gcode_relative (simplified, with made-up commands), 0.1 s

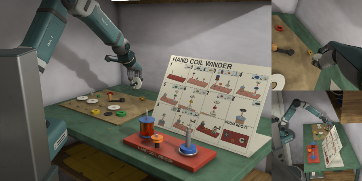R 594 -273 100, -1 0 -100, 88 -48 -1, 0, tips 16 40 123, 23 54 125, 6 54 124. Base. Camera -767 -462 495, 95 13 -29, 13 -99 -4

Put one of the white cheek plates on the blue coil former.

G91 G1 X-9.1 Y4.3 Z-9.7 A0.5 B1.7 C0.1 S0.0
